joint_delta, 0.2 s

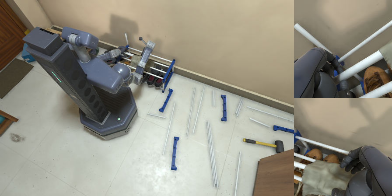R joints -7 40 6 72 19 -88 17, 584 -71 345, -26 48 -84, 96 2 -29, 46, tips 15 16 124, 21 77 125, 4 77 125, -12 78 122, -28 79 109. L joints 46 33 -86 83 -13 -50 58, 583 150 244, 30 5 -95, -95 -5 -31, 2, tips 18 -34 106, 19 -57 108, 6 -45 63, -10 -43 56, -22 -42 51. Torso joints 41. Base. Camera -406 -697 1586, 40 26 -88, 46 -89 -5

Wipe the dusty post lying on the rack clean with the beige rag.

R500500500499500501500501t500500500i500500500m500500500r500500500l500500500 L546470476507435559538498t503482490i504519487m500500500r500500500l501501501 B500500500
